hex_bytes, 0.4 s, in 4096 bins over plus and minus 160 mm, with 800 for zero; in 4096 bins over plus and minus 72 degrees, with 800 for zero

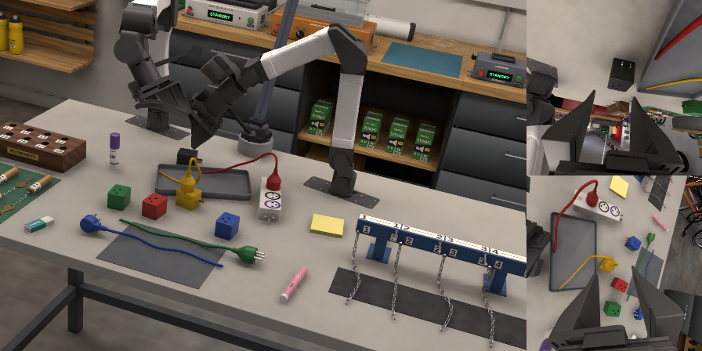R -107 601 1496, 55 77 -32, 24 -51 -83, 54. L -79 745 1656, -64 76 9, -13 2 -99, 58. Camera 819, 6 45 89, 99 -13 0

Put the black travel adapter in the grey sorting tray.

8018027FD80080080048D8B985E9BB7F583F80F39D
